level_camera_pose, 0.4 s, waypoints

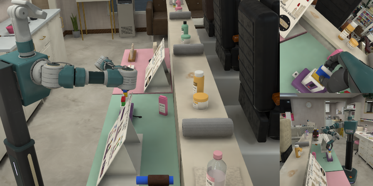R -137 845 1714, 4 100 7, 99 -5 15, 15, tips 21 36 123, 23 68 125, 5 64 122, -10 40 66, -21 39 59. Base. Camera 1812, -2 45 89, 100 5 0
R466711679504600507599495515015t500500500i500500500m500500500r500500500l500500500 B500500500

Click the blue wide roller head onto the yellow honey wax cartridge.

R466713678503600506599496515001t500537479i498480494m500483492r499500500l499500500
